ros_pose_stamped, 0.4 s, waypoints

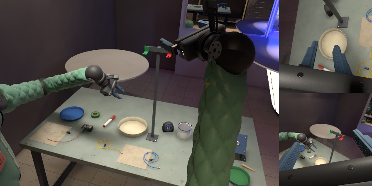R 720 -146 804, 4 100 -7, 93 -1 36, 110. L 685 376 327, 68 8 -73, -54 -63 -57, 33. Camera 382 -704 977, 31 81 -50, 94 -34 3
right_pose: {position: {x: 0.7202, y: -0.1462, z: 0.8036}, orientation: {x: -0.426, y: -0.596, z: -0.571, w: 0.371}}
right_gripper: {position: 0.1100}
left_pose: {position: {x: 0.6853, y: 0.3755, z: 0.3274}, orientation: {x: -0.846, y: 0.388, z: -0.313, w: 0.191}}
left_gripper: {position: 0.0327}

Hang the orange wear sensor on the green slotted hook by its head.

right_pose: {position: {x: 0.7199, y: -0.1457, z: 0.8037}, orientation: {x: -0.425, y: -0.596, z: -0.572, w: 0.371}}
left_pose: {position: {x: 0.6895, y: 0.3066, z: 0.2037}, orientation: {x: -0.824, y: 0.533, z: -0.150, w: 0.118}}
left_gripper: {position: 0.0267}
